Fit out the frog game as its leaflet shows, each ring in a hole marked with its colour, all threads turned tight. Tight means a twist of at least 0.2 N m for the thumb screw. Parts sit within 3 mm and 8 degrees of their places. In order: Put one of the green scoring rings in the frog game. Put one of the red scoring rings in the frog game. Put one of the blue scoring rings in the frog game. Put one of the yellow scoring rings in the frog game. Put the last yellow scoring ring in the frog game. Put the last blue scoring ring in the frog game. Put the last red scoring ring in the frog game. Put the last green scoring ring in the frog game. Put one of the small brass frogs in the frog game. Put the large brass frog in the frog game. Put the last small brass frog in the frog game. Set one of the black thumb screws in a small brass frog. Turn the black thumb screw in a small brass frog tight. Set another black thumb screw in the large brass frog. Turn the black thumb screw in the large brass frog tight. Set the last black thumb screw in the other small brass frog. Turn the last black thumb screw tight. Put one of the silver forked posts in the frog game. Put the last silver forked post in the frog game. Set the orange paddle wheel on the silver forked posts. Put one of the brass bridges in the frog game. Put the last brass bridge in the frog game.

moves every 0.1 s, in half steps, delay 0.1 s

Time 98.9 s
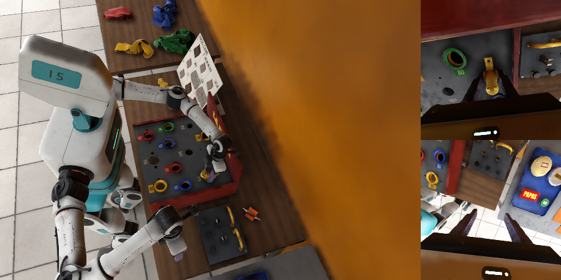C556 R484770322500600500547500412080e424727285 L517823417483598495530500405044e479754476

L500498500
L498484501
L498464501
L500438500
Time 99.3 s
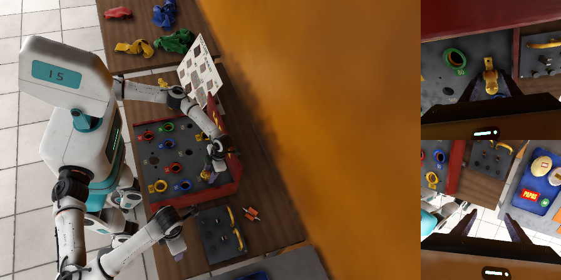C556 R484770321500600500547500412080e424727285 L517822416483598495530500405056e479754477

L500420500
L500418500
L500428500
L500448500
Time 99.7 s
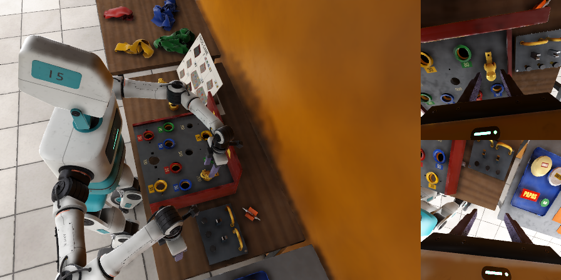C556 R484770321500600500547500412080e424727285 L517806417483598494530500405056e480746477

L500466500
L499484498
hold
hold
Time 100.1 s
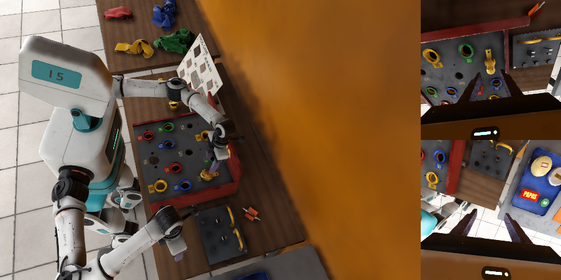C556 R484770322500600500547500412080e424727285 L517798416483598494530500405056e480741476

hold
B500500504
B500500514
B500500528
L501500504 B500500542
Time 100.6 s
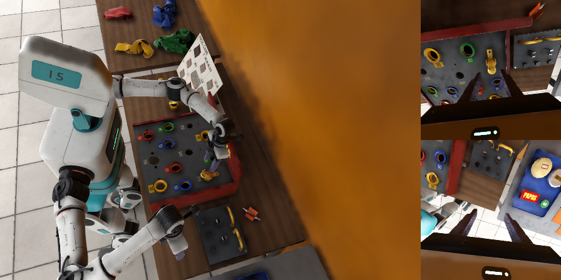C556 R486770323500600500549500413080e426728286 L517798418483598494532500405056e479741478

R502500503 B500500554
L500500503 B500500563
B500500568
B500500570
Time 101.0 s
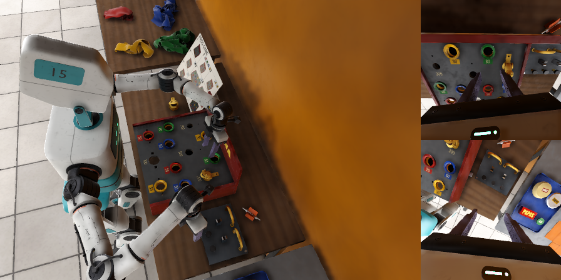C556 R500770340500600500562500421080e446727294 L515798439484598492546500411056e468741492

B500500569
B500500565
B500500557
B500500547
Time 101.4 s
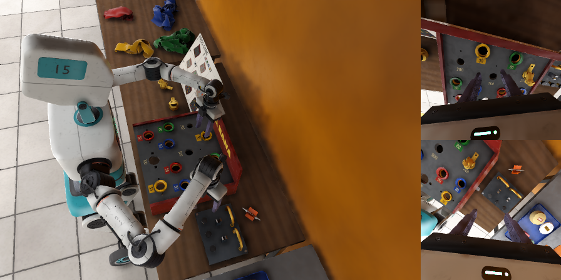C556 R514770366500600500577500436080e471727309 L508798466486598488564500423056e451741507

B500500534
B500500520
R500500497 L500500497
R499500496
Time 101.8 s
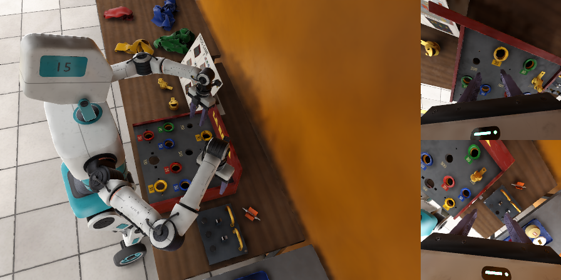C556 R519770380500600500584500445080e483727319 L502798479488598487572500431056e440741514

hold
hold
hold
L490504517500496500500
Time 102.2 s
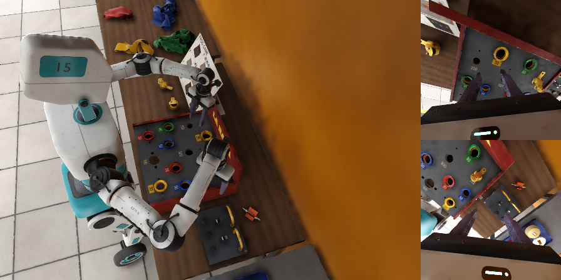C556 R518770379500600500584500445080e482728318 L502798479488598487572500431056e440741513

L478508538502488499524
L465516567503478498500
L453520588505470496500
L447522597505464496500
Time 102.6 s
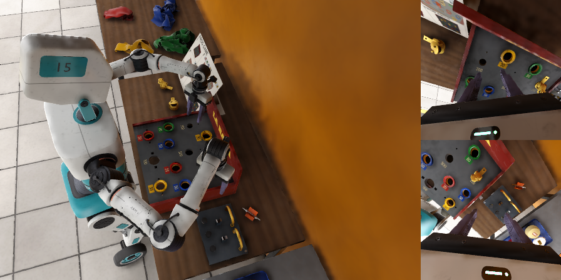C556 R518770379500600500584500445080e482728318 L497800487490599488578500437056e435743522

L445522601506458498500
L445524601508454497500
L443524602509452499500
L444526604509454499500
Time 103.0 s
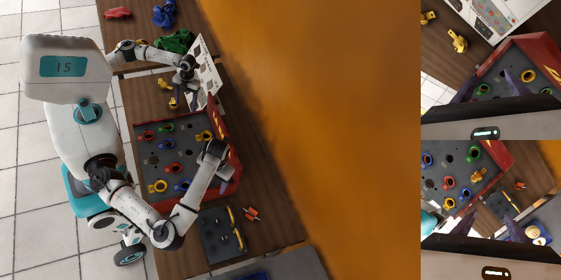C556 R518770379500600500584500445080e482728318 L485805509497599490594500465080e417746540

L445530601507456500500
L447538595508458501500
L452546584508464501500
L466556562506472501500
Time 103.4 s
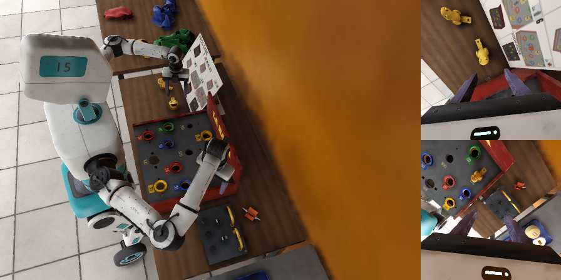C556 R518770379500600500584500445080e482728318 L472813534500600497600500502080e397749550

L478562541504478502500
L490554520504488502500
L497538507
L500520500
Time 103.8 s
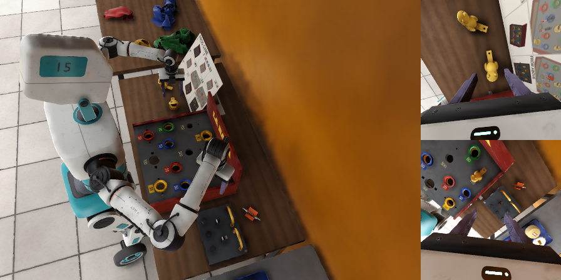C556 R518770379500600500584500445080e482728318 L468824541500600499599501516080e394753551

hold
hold
hold
hold
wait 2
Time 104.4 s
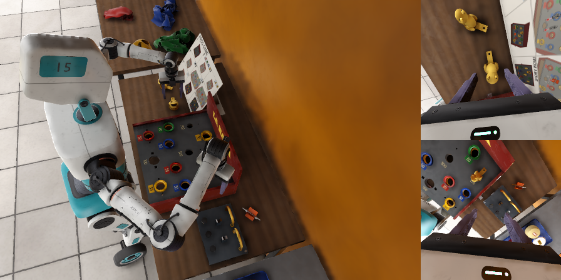C556 R518770379500600500584500445080e482728318 L468827541500600500599500515080e394754551

L501524502
L500548503
L498554501
L501550502
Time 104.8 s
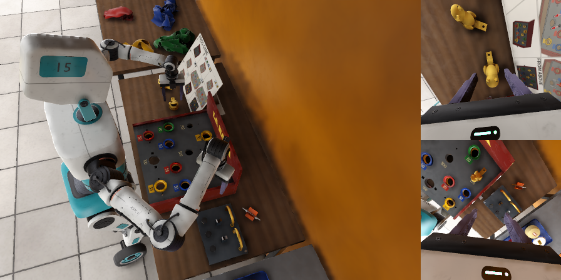C556 R518770379500600500584500445080e482728318 L468833542499600500599501515080e394756550

L501546502500498497500
L500540500
L500534500500500500500
L502526499
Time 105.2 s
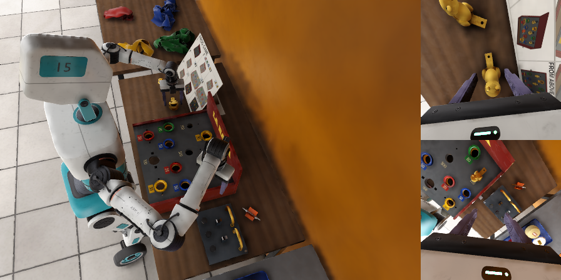C556 R518770379500600500584500445080e482728318 L468843542500600500599500516080e394760549

L500514500
L498504501
hold
L500500500500500500460
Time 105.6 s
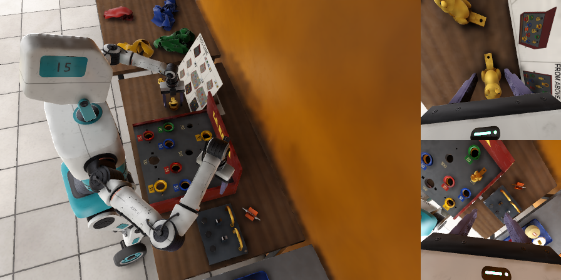C556 R518770379500600500584500445080e482728318 L468846542500600500599500516080e395761549

L500500500500500500460
L500500500500500500460
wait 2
L500500500500500500460
L500500500500500500490
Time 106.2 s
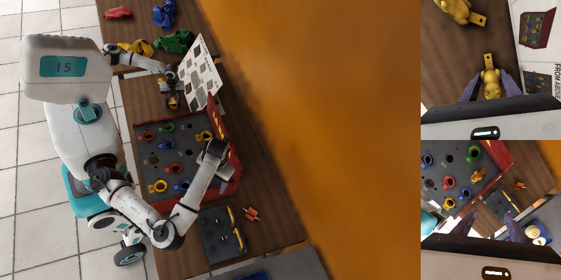C556 R518770379500600500584500445080e482728318 L468846542500600500599500516055e395761549

L500500500500500500490
L500500500500500500490
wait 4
L500478500500502500500
L500454500500506500500
L503418498500514500500e494462509
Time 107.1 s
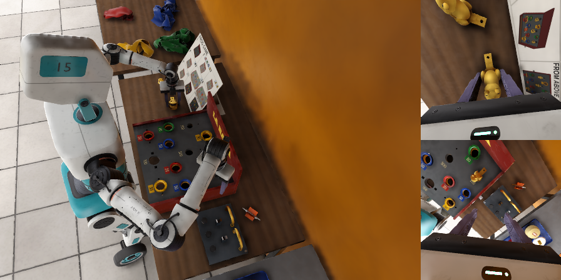C556 R519770379500600500584500445080e482728318 L468843542500600500599500515055e395761549

L501394494500524500500e497452510
L507384485500530500500
L511390470500532500500
L518404446500536500500
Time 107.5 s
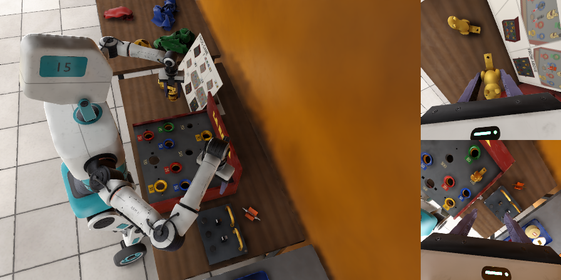C556 R518770379500600500584500445080e482728318 L469818539500600500600500493055e395750551

L524420424498540501500
L530442407498542501500
L533464395500542500500
L534482389500544500500
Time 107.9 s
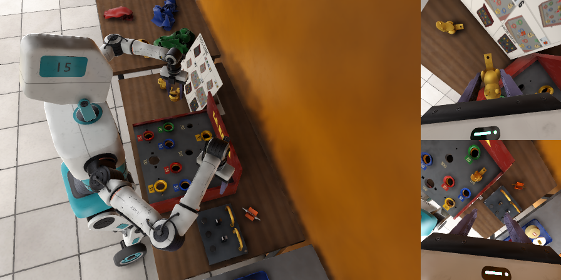C556 R518770379500600500584500445080e482728318 L474806522500600500594500466055e402746548

L534490387499546498500
L536492386499546498500
L536492386500544500500
L534494387500542500500e571490441
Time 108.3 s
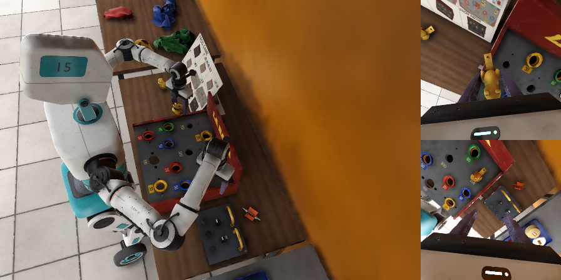C556 R518770379500600500584500445080e482728318 L483804494500600501574500433055e422745536

L534494387497542500500e566490438
L535494388497542500500
L535498388499540498500
L534510389499536498500
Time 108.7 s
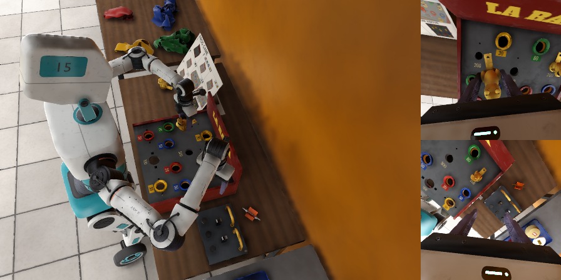C556 R518770379500600500584500445080e482728318 L489803472499600500552500415055e433744525

L533522395499530498500
L524540421499524498500
L514554451499518498500
L506550478499510498500
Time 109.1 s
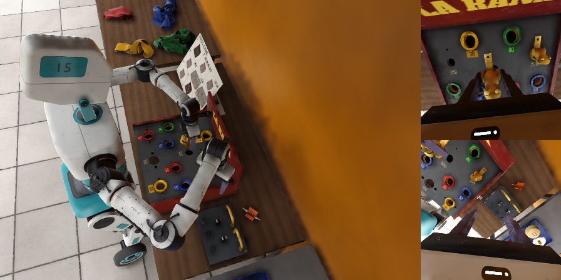C556 R519770379500600500584500445080e482728318 L495810452500600500532500405055e443746507

L502536496
L500518500500500500500
hold
hold
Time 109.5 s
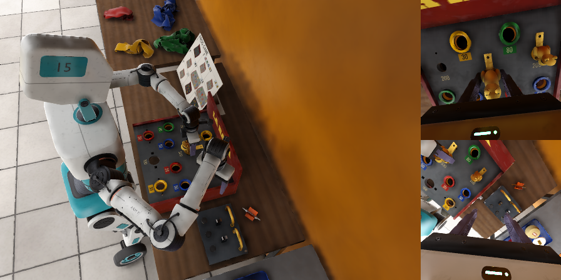C556 R519770379500600500584500445080e482728318 L496817450500600500529500404055e444750505

hold
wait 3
L500504503
L499510506498500501500
L498510504
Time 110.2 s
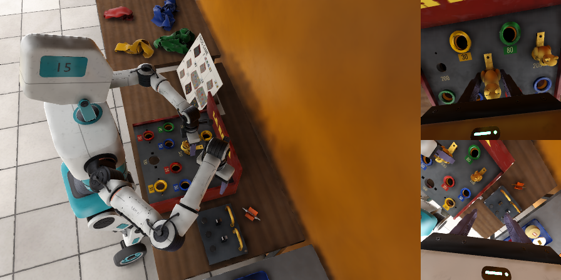C556 R518770379500600500584500445080e482728318 L496819450500600499529499404055e444751505

L498508501
L500510500
L500512500
L500508500
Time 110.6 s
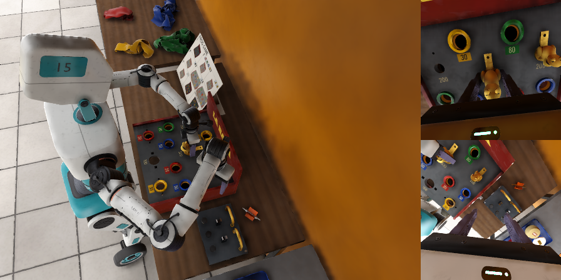C556 R518770379500600500584500445080e482728318 L496821451500600499529499404055e444752505

hold
hold
hold
L500502500
L500510500500500500512
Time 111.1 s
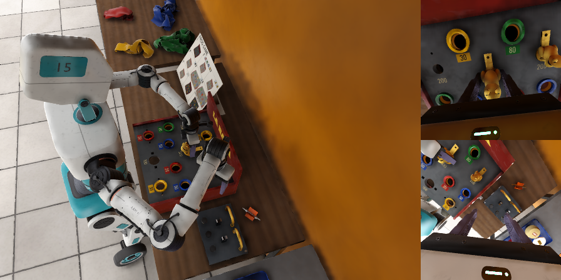C556 R519770379500600500584500445080e482728318 L496822451500600499529499404055e444752505

hold
hold
hold
hold
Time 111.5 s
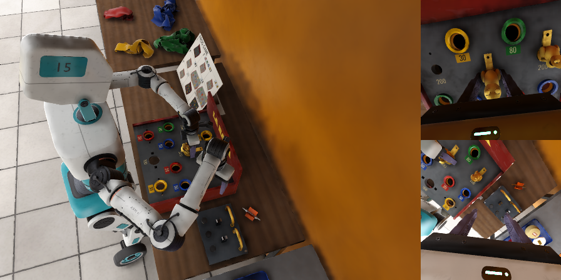C556 R518770379500600500584500445080e482728318 L496823451500600499529499404066e444753505

hold
L499498498
L499478498
L500452500
L501422502
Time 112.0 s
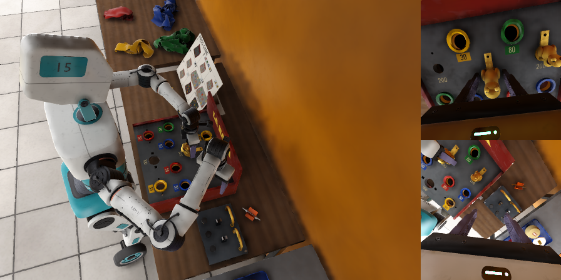C556 R518770379500600500584500445080e482728318 L496820451500600499529499404067e444752505

L498404504
L492412520501504502500
L484432546501506502500
L473460579500508500500
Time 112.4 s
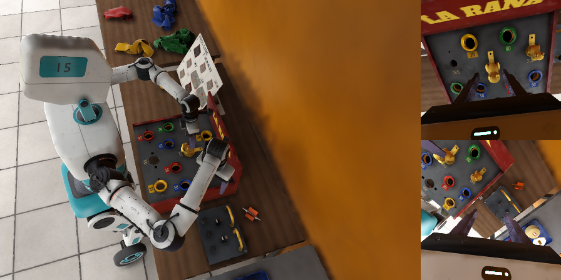C556 R518770379500600500584500445080e482728318 L495801454500600500527500404067e443743507

L464484604500512500500
L460504615501514502500
L458514616501514502500
L460518615501514502500
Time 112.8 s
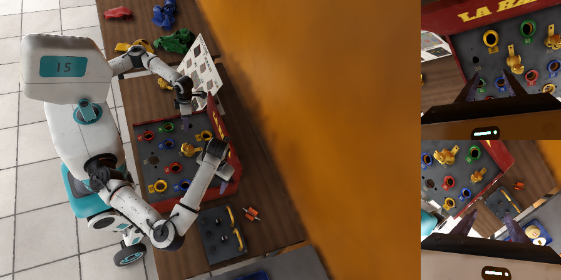C556 R518770379500600500584500445080e482728318 L487798477500600500519500402067e433741524

L461518617500514503500
L459520618500516503500
L458520616500516500500
L460518615502516499500
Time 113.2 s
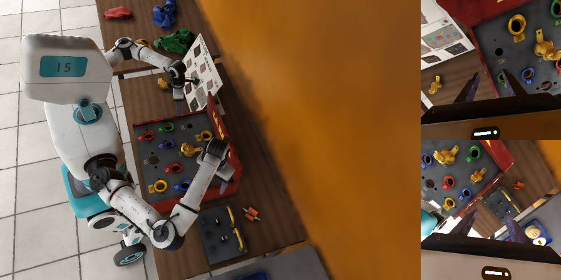C556 R518770379500600500584500445080e482728318 L478803503500600499507499400067e417744540

L460518615501518502500
L461518617501518502500
L461520617500516500500
L458520616500516500500
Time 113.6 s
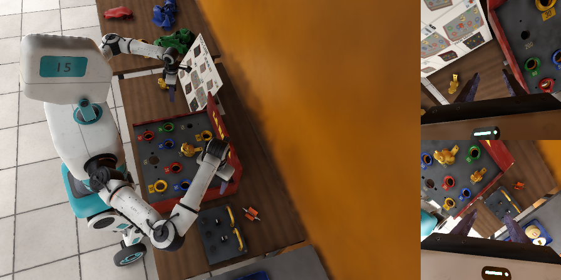C556 R518770379500600500584500445080e482728318 L469807529500600499494499400067e399746549

L458518616503516500500
L460518615503516500500
L460522615500514500500
L461532614500512500500
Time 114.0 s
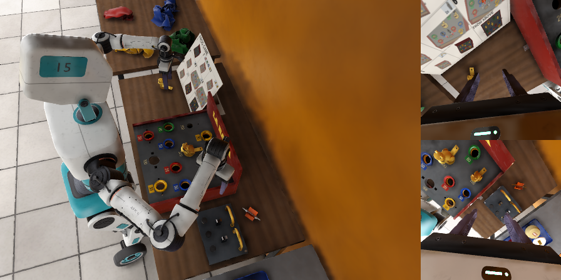C556 R518770379500600500584500445080e482728318 L460811554500600499482499402067e386748553

L464542607502512499500
L470556585503512500500
L480566561503508500500
L491560531502504499500e502512499
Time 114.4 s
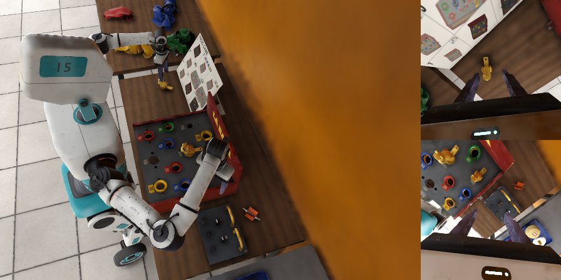C556 R518770379500600500584500445080e482728318 L453822576500600499473499404067e381750554

L497544510502502499500
L500522500
hold
hold
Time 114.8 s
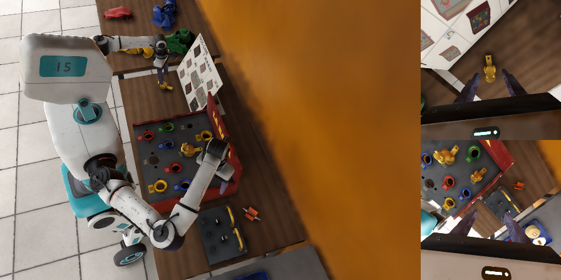C556 R518770379500600500584500445080e482727318 L452830578500600500472500404067e382752553

L500500500
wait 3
L501526504500504500500
L501552509500506500500
L500558507
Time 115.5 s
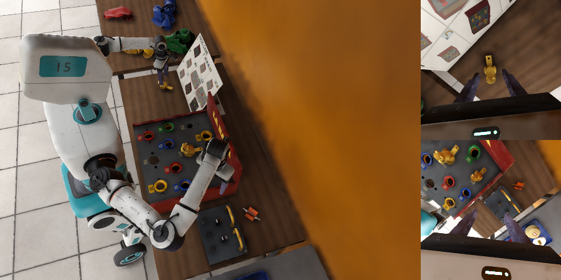C556 R518770379500600500584500445080e482727318 L452834579500600500470500404067e382753553

L501550502
L500542500
L500532500
L500518500
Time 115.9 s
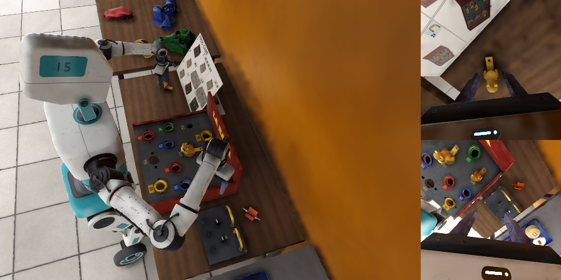C556 R518770379500600500584500445080e482727318 L452844579500600500470500405067e385758552

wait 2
L500500500500500500460
L500500500500500500460
L500500500500500500460
hold
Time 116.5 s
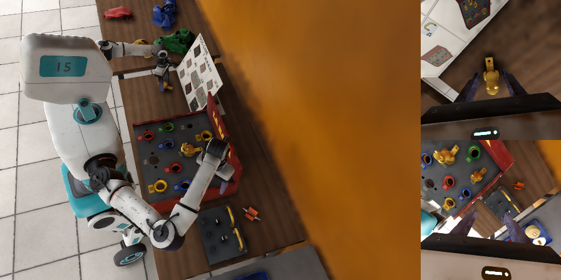C556 R518770379500600500584500445080e482727318 L452846579500600500470500405067e385759552

hold
L500500500500500500460
L500500500500500500490
L500500500500500500490
L500500500500500500490
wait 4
L500480497
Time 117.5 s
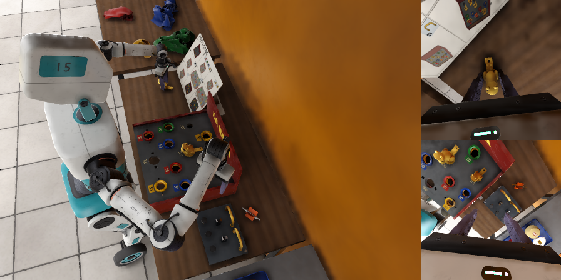C556 R518770379500600500584500445080e482727318 L452846579500600500470500405044e385759552

L503456493500498500500
L516436474500492500500
L526428447500488500500
L537432424500486500500
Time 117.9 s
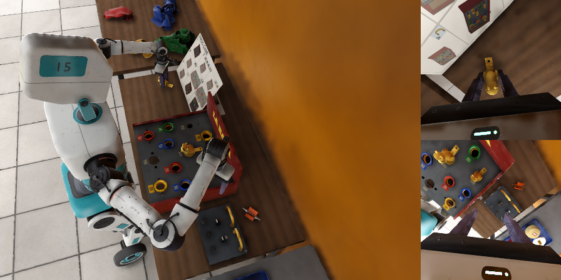C556 R518770379500600500584500445080e482727318 L454838577500600500472500404044e384756553

L543442410498484501500
L548454402498482501500
L549460401498480501500
L550464398500480500500e549488489
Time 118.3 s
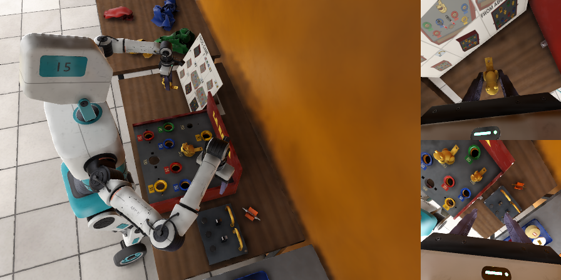C556 R518770379500600500584500445080e482727318 L463825558500600500484500401044e388752552

L550466398500480500500e554486486
L550466398500478500500e560490481
L550464398498478501500e564488476
L550464398497478500500e568488471
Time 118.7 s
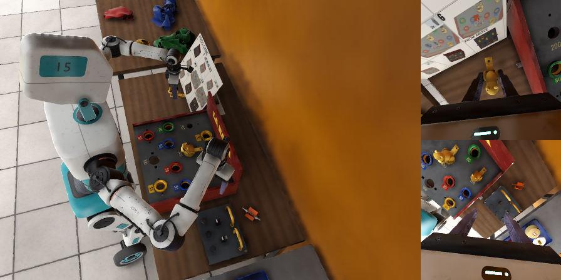C556 R518770379500600500584500445080e482728318 L473817535500600501500501400044e400750549

L548466399500478500500
L550468398500480500500
L550470398499482498500
L549480401499484498500
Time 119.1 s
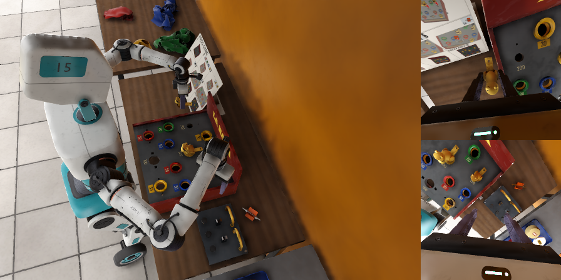C556 R518770379500600500584500445080e482728318 L484810512499600500517500401044e415747541

L543496410500486500500
L533522432500490500500
L520542456499492498500
L510546480
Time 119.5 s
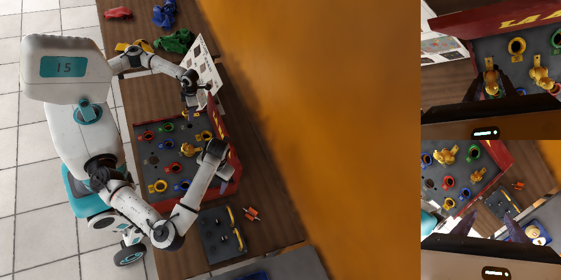C556 R519770379500600500584500445080e482728318 L494809493499600500527501404044e429747530

L504536495
L500520500
hold
hold
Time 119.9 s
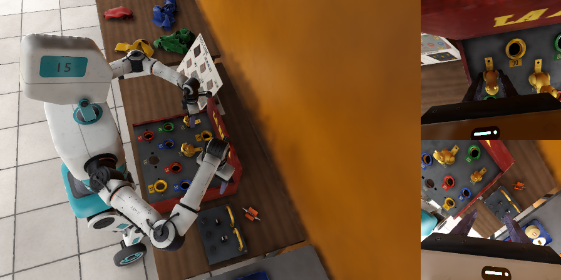C556 R518770379500600500584500445080e482728318 L495817490500600500529500404044e430751528

hold
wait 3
L498504501500498500500
L500510503
L500512503
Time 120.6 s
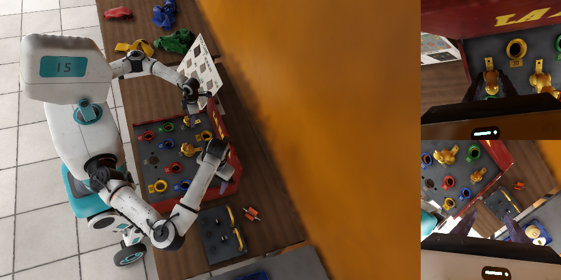C556 R518770379500600500584500445080e482728318 L495818491500600500530500404044e430752528

L500510500
L500512500
L500514500
hold
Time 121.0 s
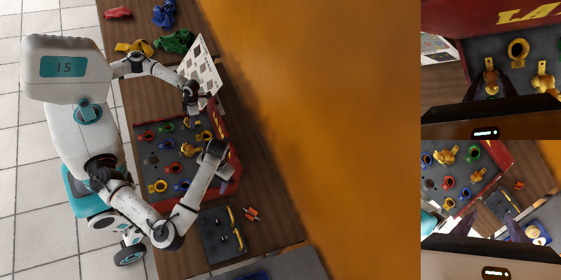C556 R518770379500600500584500445080e482728318 L495821491500600500530500404044e429753528

hold
L500498500
hold
R500496500 L500500500
R500476497500508500500 L500504500
R500454493500516500464 L500510500500500500512
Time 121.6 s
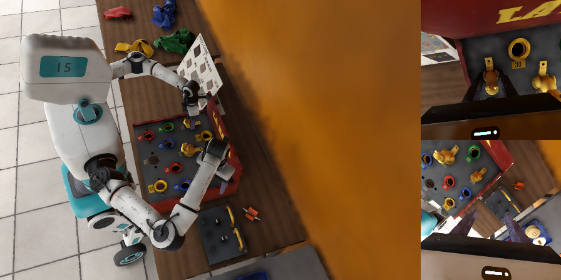C556 R518770379500600500584500445080e482728318 L495822491500600500530500404044e429754528

R502442479500522500500 L500508500
R505442462500528500500e484474492 L500498500
R507468438500534500500e471486474 L500480500
R510502419499540498500e465508461 L497458500
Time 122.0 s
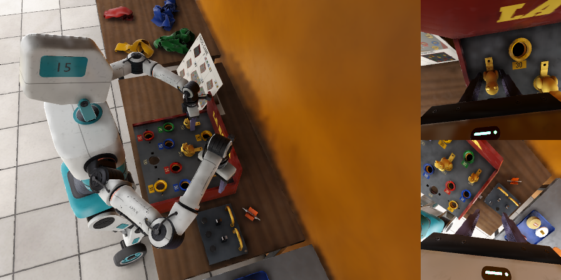C556 R519758375500600501573501432055e481724318 L495823491500600500530500404056e429754528

R512538403498550501500e457532450 L499432498
R511562399498560501500 L497412502500500500524
R511582406498566501500 L482410516501504502500
R509594417497568500500 L466420532501508502500
